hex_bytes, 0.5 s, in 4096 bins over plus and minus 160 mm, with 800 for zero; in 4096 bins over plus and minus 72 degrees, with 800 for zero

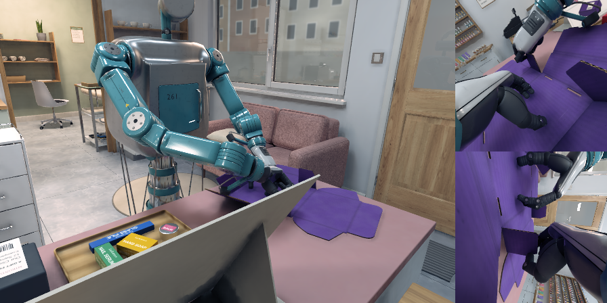R 185 371 720, 68 67 -30, 47 -8 88, 0, tips 18 38 106, 19 51 108, 7 43 64. L 112 404 868, -16 97 -19, -67 3 74, 57, tips 16 -11 125, 22 -84 125, 4 -83 125. Base. Camera 1223, 1 31 95, 100 -2 0

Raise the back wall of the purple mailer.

82A8177427F18087FDFF880080080080080080080180D7ED8008008008008008003B37FC8157F48008008008007F17F3800800800
